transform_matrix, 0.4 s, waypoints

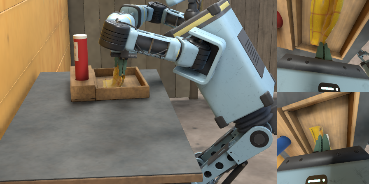R 492 -14 96, 10 5 -99, -90 -43 -11, 2. L 410 155 97, 10 5 -99, -90 -43 -11, 3. Base. Camera -242 1974 572, 29 -92 -28, -95 -30 -1
right matrix: 0.433 -0.896 0.098 0.492 -0.901 -0.431 0.046 -0.014 0.001 -0.108 -0.994 0.096; gripper: 0.002
left matrix: 0.432 -0.897 0.096 0.410 -0.902 -0.429 0.048 0.155 -0.001 -0.107 -0.994 0.097; gripper: 0.003
base: 0.000 0.000 0.000

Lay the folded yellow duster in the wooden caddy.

right matrix: 0.433 -0.901 0.022 0.465 -0.901 -0.433 0.008 -0.027 0.002 -0.023 -1.000 0.052; gripper: 0.001
left matrix: 0.432 -0.902 0.024 0.382 -0.902 -0.432 0.014 0.142 -0.002 -0.027 -1.000 0.052; gripper: 0.004
